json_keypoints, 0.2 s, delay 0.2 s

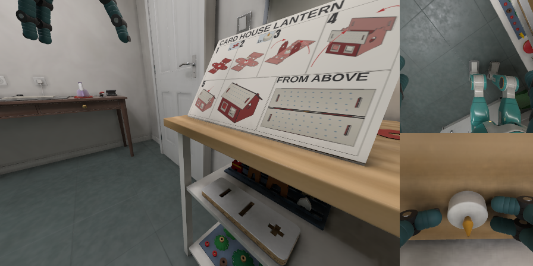R 663 -492 4, 18 -19 -97, 75 66 1, 47, tips 0 -33 130, 12 31 131, -12 32 130. L 463 201 194, 0 0 -100, 0 -100 0, 126, tips 0 75 145, 12 -74 147, -12 -74 147. Base. Head -1 19. Camera 179 -2 102, 95 -2 -32, -2 -100 0
{"right": {"points": [641.6, -469.1, 119.7, 637.4, -514.0, 3.5, 688.0, -469.3, 4.0], "thumb": [0.0, -33.0, 129.7], "index": [11.5, 31.5, 130.5], "middle": [-11.5, 31.6, 130.4]}, "left": {"points": [462.8, 201.3, 313.6, 462.8, 128.2, 193.6, 462.8, 274.3, 193.5], "thumb": [0.0, 75.1, 145.4], "index": [11.5, -74.0, 146.6], "middle": [-11.5, -74.0, 146.6]}, "base": [0.0, 0.0, 0.000], "head": [-0.025, 0.330]}

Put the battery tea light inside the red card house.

{"right": {"points": [641.8, -469.1, 118.9, 643.3, -509.1, 2.8, 682.3, -474.5, 3.1], "thumb": [0.0, -24.6, 129.8], "index": [11.5, 23.8, 130.6], "middle": [-11.5, 23.1, 130.4]}, "left": {"points": [463.0, 201.2, 313.5, 463.0, 128.1, 193.5, 462.9, 274.2, 193.5]}, "base": [0.1, 0.0, 0.000]}
